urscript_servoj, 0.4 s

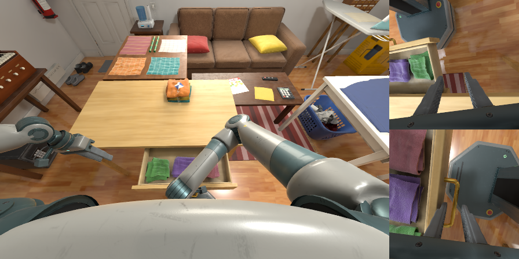R joints 56 -3 -121 126 44 -93 47, 191 52 713, 5 -1 -100, -100 -2 -5, 33. L joints 38 93 -67 129 86 -57 34, 338 429 853, 0 -26 -97, 0 97 -26, 50. Torso joints 733. Base. Head 0 57. Camera 123 3 1444, 54 0 -84, 0 -100 0
servoj([0.9715, -0.0552, -2.1182, 2.1976, 0.7707, -1.6196, 0.8285]) # right
rq_move(189) # right
servoj([0.6628, 1.6213, -1.1735, 2.2592, 1.4948, -0.9966, 0.5963]) # left
rq_move(156) # left
set_torso([0.733])
set_base([0.000, 0.000, 0.0000])
set_head([0.0010, 1.0008])

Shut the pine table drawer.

servoj([0.9542, -0.0443, -2.1599, 2.1352, 0.7288, -1.5582, 0.8022]) # right
servoj([0.6622, 1.6207, -1.1741, 2.2585, 1.4939, -0.9958, 0.5962]) # left
set_head([0.0008, 0.9983])
